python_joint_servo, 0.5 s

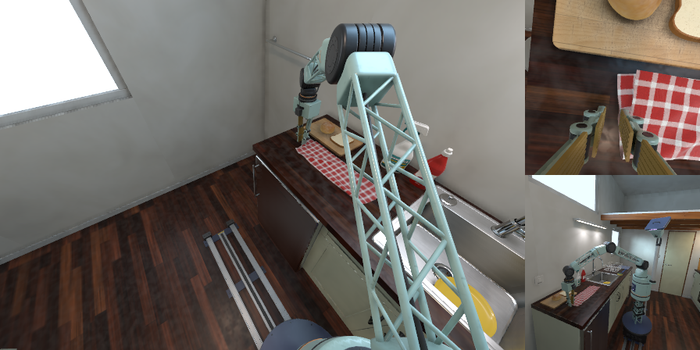R joints -19 64 59 -3 60 58, 988 309 204, -4 -5 -100, -61 -79 6, 26. Torso joints 220. Base. Head 19 48. Camera 55 236 907, 63 21 -75, 32 -95 0
arm.servo_j([-0.325, 1.110, 1.028, -0.045, 1.055, 1.011])
arm.gripper.move(0.026)
torso.move(0.220)
base.move(0.000, 0.000, 0.000)
head.move(0.329, 0.844)

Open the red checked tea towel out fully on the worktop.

arm.servo_j([-0.278, 0.968, 1.232, 0.004, 0.939, 0.872])
arm.gripper.move(0.035)
